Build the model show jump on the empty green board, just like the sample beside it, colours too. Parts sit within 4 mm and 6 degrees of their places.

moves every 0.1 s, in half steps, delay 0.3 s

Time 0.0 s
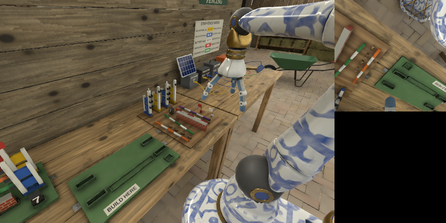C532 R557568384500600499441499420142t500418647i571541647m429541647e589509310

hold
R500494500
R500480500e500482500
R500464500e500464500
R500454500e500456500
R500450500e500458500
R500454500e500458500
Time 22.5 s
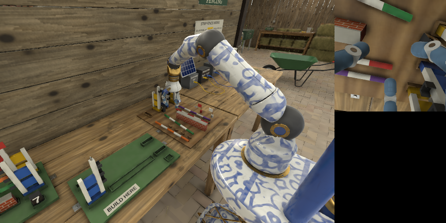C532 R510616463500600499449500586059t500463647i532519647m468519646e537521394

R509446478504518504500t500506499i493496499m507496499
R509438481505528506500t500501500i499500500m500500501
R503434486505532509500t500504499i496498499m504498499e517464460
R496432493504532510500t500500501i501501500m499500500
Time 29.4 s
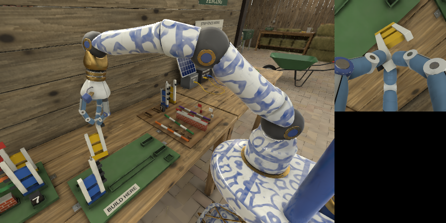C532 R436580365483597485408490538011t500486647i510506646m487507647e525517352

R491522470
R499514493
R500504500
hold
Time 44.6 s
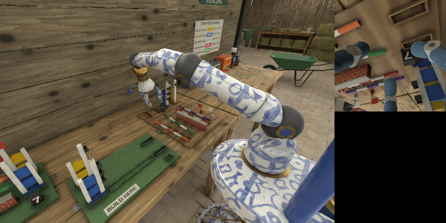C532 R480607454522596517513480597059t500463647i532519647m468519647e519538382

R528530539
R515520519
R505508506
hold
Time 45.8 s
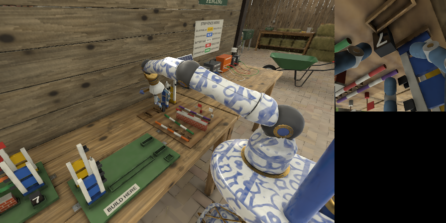C532 R493618473527594521531470590052t500467647i530517647m470517647e520546392

R499514499t500506500i495498500m505497500
Rt500506500i495498500m505497500
R500500500t500506500i495498500m505497500
Rt500506500i496497500m505497500
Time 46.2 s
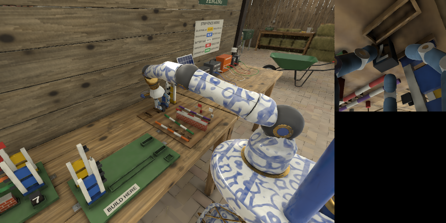C532 R494625473527594521533470589040t500474647i526514647m475514647e520549393

Rt500506500i496497500m505497500
Rt500501500i496497500m501500500
Ri495498500
Rt500499499i495498500
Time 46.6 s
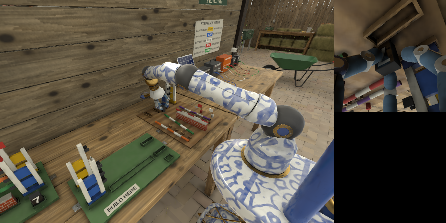C532 R493625473527594521533470589028t500481647i520512647m480511647e520550393

Ri495498500
Ri495497500
Ri495497500
Ri495497500
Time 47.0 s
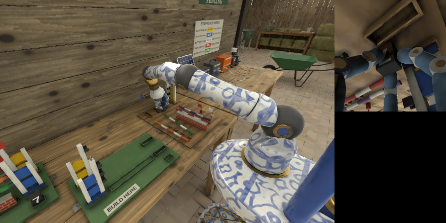C532 R493625473527594521533470589023t500481647i515509647m481512647e520550393

Ri495497500
Ri495496500
Ri494496499
Rt500503499i496498497m504497498
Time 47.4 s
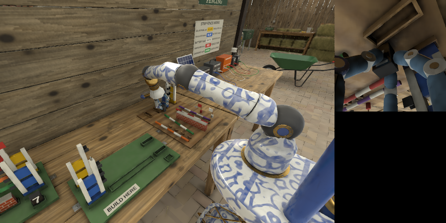C532 R493625473527594521533470589020t500481647i511507647m481512647e520550393

Rt500504499i497498497m505496498
Rt500505499i498499498m506496498
hold
Rt500504498
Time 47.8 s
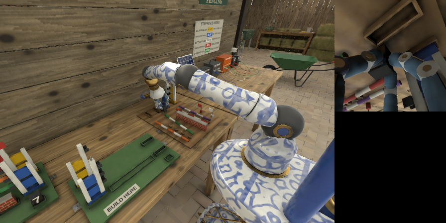C532 R493625473527594521533470589015t500481647i505503647m482511647e520550393

Ri497498498
Rm504496498
hold
R500496500t500504498
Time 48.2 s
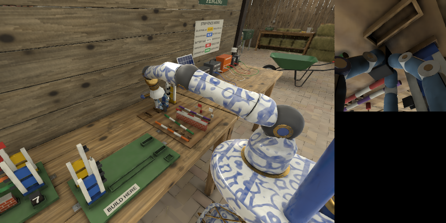C532 R493625473527594521533470589012t500483647i505503646m483511647e520550393

R500482497m505495497
R500466492t500505498
R501454469497492500500
R505450446496482501500
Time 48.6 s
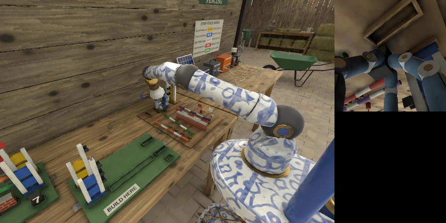C532 R493625473527594521533470589012t500483646i504503645m483511647e520549393

R502454435494472503500e502424432
R504464434491466503500i497498498m506495497e509430437
R505472435491466503500t500506497
R505476432493464501500
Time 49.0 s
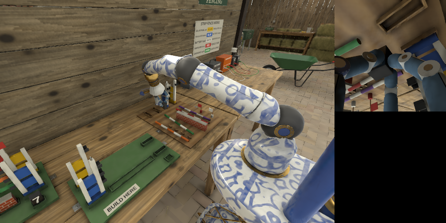C532 R494616467525594522527472592012t500483646i504502645m484511646e520539385

R505480432494464500500t500506498
R504486434494464503500
R505490432494464503500
R507490431496464501500
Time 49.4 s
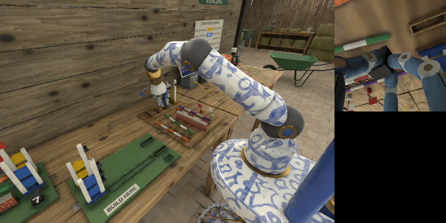C532 R494610452517596522502477597011t500483646i504502645m484511646e523524372

R507494431499464501500
R507498431497466503500
R507500431497464503500
R507500431499464501500
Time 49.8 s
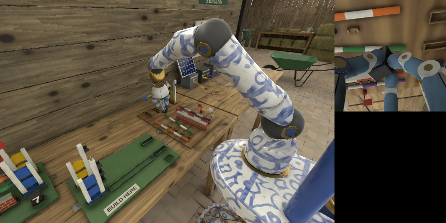C532 R495608437508597523475480595011t500483646i504502645m484511646e531512362

R508502432501464501500
R510504431501464501500
R510504431501464501500
R510504431501464501500
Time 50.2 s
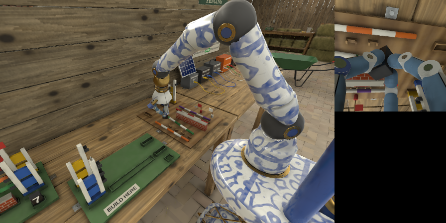C532 R496608422500597523451480585011t500483647i504502645m484511646e540503355

R510506431503464503500
R510508431503464503500
R511508432504464502500
R511508432504464502500t500506497i497499499m505494497
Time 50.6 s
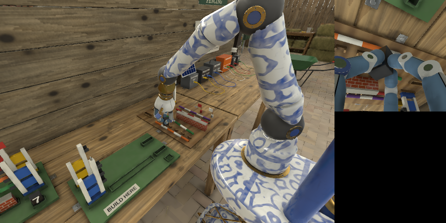C532 R497609406492597524430478568011t500483647i504502645m484511646e550497351

R512508431506464503500
R514510430507466502500
R513512425507468502500
R513518425504474502500
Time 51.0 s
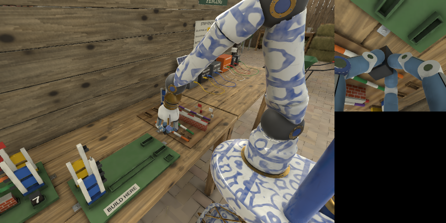C532 R499611391483596523415474545011t500483646i504502645m484511646e558493347

R511524444503484500500
R507526472
R502516490
R501506499
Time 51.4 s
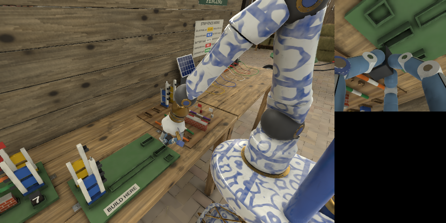C532 R501614375476594524407471522011t500483646i504503645m484511646e564491343

hold
hold
R499504499497500494500
R497508494495500488500
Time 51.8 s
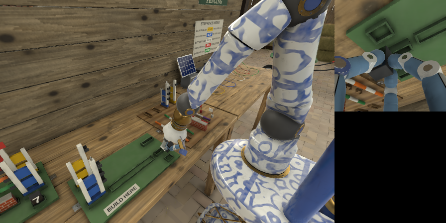C532 R502617372476594524406471520011t500483646i504503645m484511646e561492340

R495514491491500484500
R493518490488498478500
R495516491489498480500
R496512493492500486500
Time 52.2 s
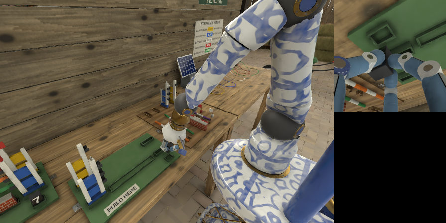C532 R502618371480595522405475520011t500483646i504503645m484511646e560493341

R499506496495500494500
hold
hold
R501496499499502499500
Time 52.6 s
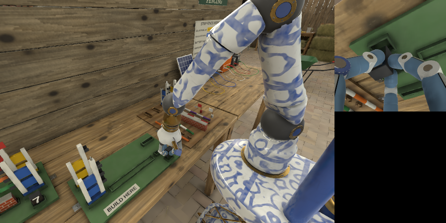C532 R501622369493599515403490521011t500483646i504503645m484511646e553496344

R500494497496502498500
R500496497496500498500
hold
R500500500
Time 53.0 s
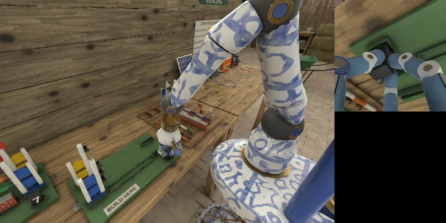C532 R501622369494599513403491521011t500483646i504503645m484511646e552496345

hold
hold
R500502500500502497500
R499504499
R499506499500500497500
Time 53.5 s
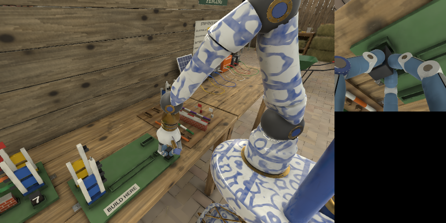C532 R501621368494599511403492522011t500483646i504503645m484511646e552496345

R500506500
R501508501
R501508501
R500508500
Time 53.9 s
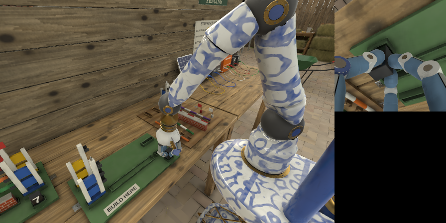C532 R501623368497599511403494522011t500483646i504503645m484511646e551496345

R500508500
R500508500
R501506501
hold
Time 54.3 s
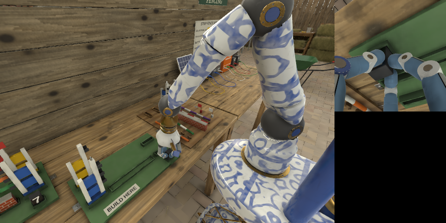C532 R501624368497599511403494522011t500483646i504503645m484511646e549497345

R500502500
hold
hold
R500500500t500504498i498498499m505496498
Rt500501499i499499499m502498499
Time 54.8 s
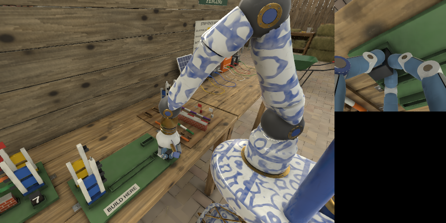C532 R501626368497599511403494522011t500483646i504503645m484511646e548498345

Rt500499500i501500500m499500500
Rt500499500i501501500m499501500
Rt500498500i502501500m498501500
Rt500498500i503502500m498501500
Rt500494500i507504500m495502500
Rt500489500i517510501m490505500
Rt500486500i521512501m487507500
Rt500491500m491505500
Rm496502500
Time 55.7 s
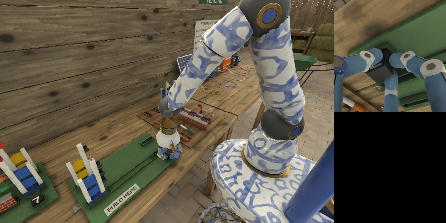C532 R501626368497599511403494522019t500479646i508504645m481513646e548498345

Rm500499500
R500496500
R500480500
R500462503i501500500m501499500
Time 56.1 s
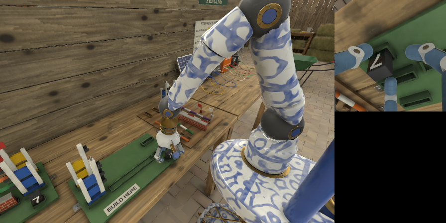C532 R501626368497599511403494522050t500467646i527516646m470518646e548498345

R498450518500504500500
R493444537501508501500
R491446563500516503500
R496450583500524506500
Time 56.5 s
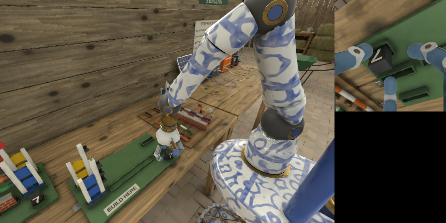C532 R501621368496599511403494522051t500467646i528516646m470517646e552496345

R501458592501530507500e514496517
R507464592501534507500
R511466591500536508500
R515468595500536508500
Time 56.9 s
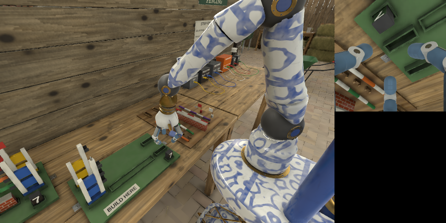C532 R500610381495599512406492533050t500467646i529516646m471517646e558493350

R519474594500536508500
R518476593500536508500
R521474593498536507500
R524474593498536507500
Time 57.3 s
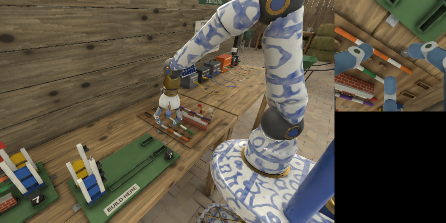C532 R502603399493599512417487554050t500467646i529516646m471517646e560492354

R522476594500536508500
R521478593500534508500
R521476593498534510500
R521476593498536510500
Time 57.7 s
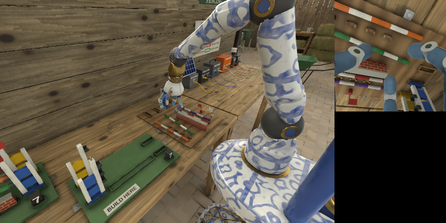C532 R507597422490599513439483577050t500467646i529516646m471517646e559493360

R521476593497536508500
R516476591497534508500e472524540
R515476593498534510500
R514476594498536510500
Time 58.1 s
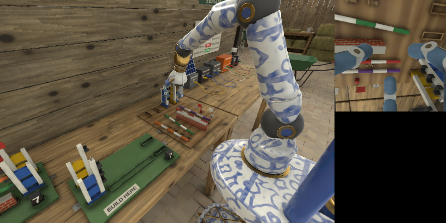C532 R512591442487598515463481591050t500467646i529516646m471517646e555496368

R512476595498536510500
R509476595498534510500
R506476595495534510500
R504476595495532510500
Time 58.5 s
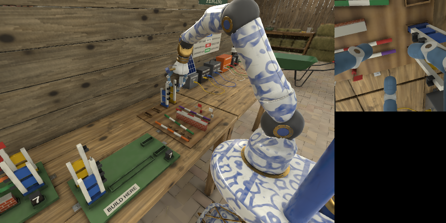C532 R516586462485598516490483598050t500467646i529516646m471517646e550502378

R498478595497526508500
R495482586500518506500
R495498562501510504500
R494510535
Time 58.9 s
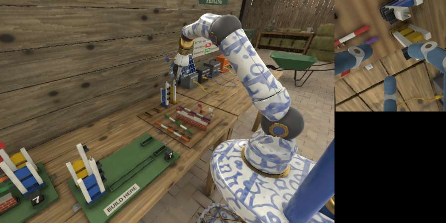C532 R517581483483597517516486598050t500467646i529516646m471517646e547513394

R497508514
R498502504501500501500
hold
hold
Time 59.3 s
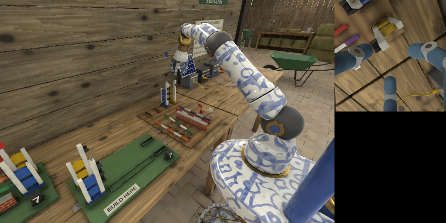C532 R516580497482597517526488596050t500467646i529516646m471517646e549525408

R495512494t500502500i498499500m502499500
R492524491500498500500t500504500i496498500m504498500
R492534491
R495540494t500504500i496498500m504498500
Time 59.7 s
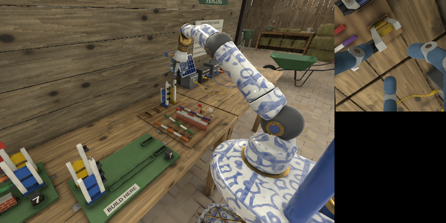C532 R516580498481597518526487596050t500467646i529516646m471517646e549525408

R496538496501498499500t500504500i496498500m504498500
R497530497t500504500i496498500m504498500
R500518500t500504500i496498500m504498500
Rt500504500i496498500m504498500
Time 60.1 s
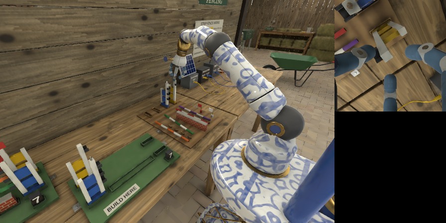C532 R515587496481597518525487596042t500471646i525514646m475515646e547525406

Rt500504500i496498500m504498500
Rt500504500i496498500m504497500
Rt500504500i496498500m504497500
Rt500504500i496498500m504497500
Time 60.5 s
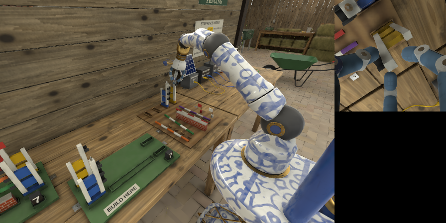C532 R514592496482597518524487596032t500476646i521512646m479512646e546525406

Rt500504500i496498500m504498500
Rt500504500i496498500m504498500
Rt500504500i496497500m504498500
Rt500504500i496497500m504497500
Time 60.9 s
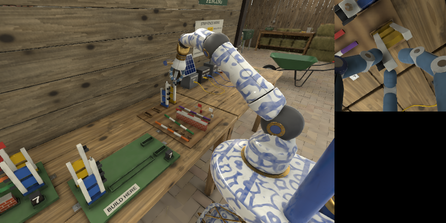C532 R514591496482597518524487596022t500481646i517510646m484509647e546525406

Rt500499500i496497500m500499500
Rt500502499i498499499m503498498
Rt500505498i494497497m507495496
Rt500507497i495497496m508495495
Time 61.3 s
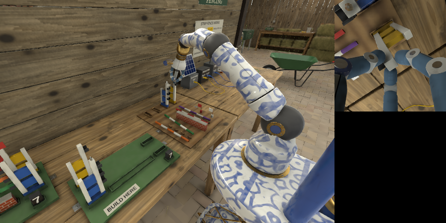C532 R514591496482597518524487596014t500484647i513507647m487508647e546525406

R500496500i495497497m508495496
R500482500
R501466499t500504499i497499499m504496498
R503450489500502500500
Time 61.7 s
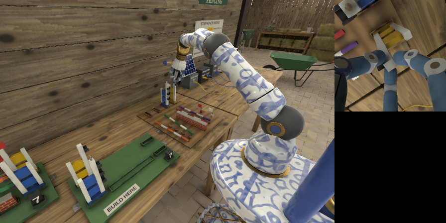C532 R514591496482597518524487596012t500485646i511506646m488508647e546525406

R505442476497506500500m504495498
R512436454497514500500t500504498e497456453
R517434433496522498500
R516436417494528497500
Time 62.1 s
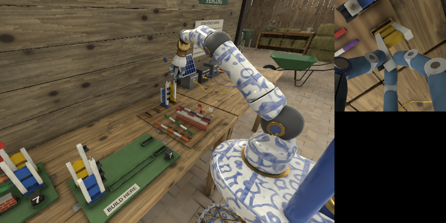C532 R515585495482597518525487596012t500485647i511507646m488508647e547523405

R515446413494534497500t500505498i496497498m506494497
R512454410494536497500m506494496
R511456406496536496500t500506497i495497497m507494496
R509460404496538496500
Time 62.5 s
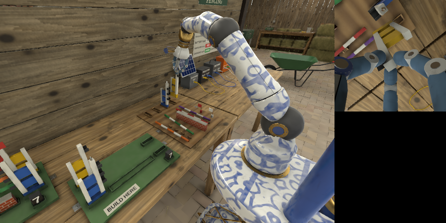C532 R518571482485597518539489592012t500485647i511507646m487508647e547511392

R505466403496538496500m506494496
R498472401496538496500i496498498
R491476399497538497500e527476426
R485484399497538497500e527480432
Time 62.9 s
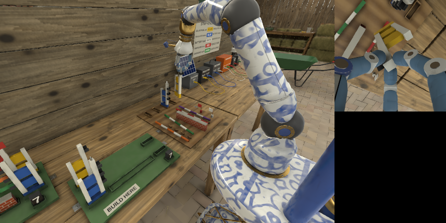C532 R520562462491598519562490578011t500485646i511506646m488508647e550500373

R480490399499536496500e526484440
R471498401499536496500e519490447
R464504402500538497500e506500451
R455512408500538497500e486508450
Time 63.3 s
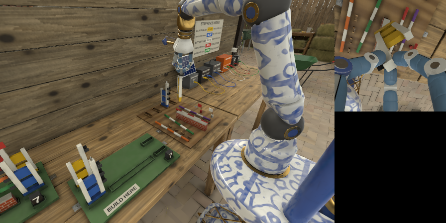C532 R518557440498598519581490557012t500485646i510506646m488508646e557494356

R447518413501536499500
R439526420501536499500
R435532427503536497500
R430538437503536497500
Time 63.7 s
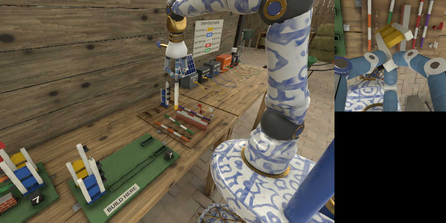C532 R510557420505598519594488533012t500485646i510506646m488508646e559493345

R424542442503536497500
R421544450504536499500
R419548457506534500500
R422552463503526500500
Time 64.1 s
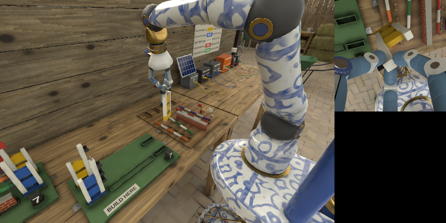C532 R496564404513597520599486506012t500485646i510506646m488508646e546500335

R429554471501518501500i497498499m506493497
R451548483501510501500
R476538492
R492520497
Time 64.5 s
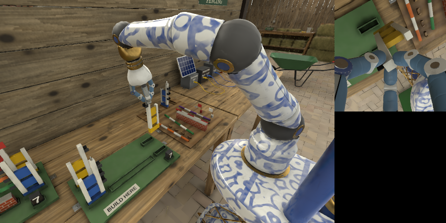C532 R481573395519596520597485482012t500485646i510506646m488508646e530514332

hold
hold
R501498501
hold
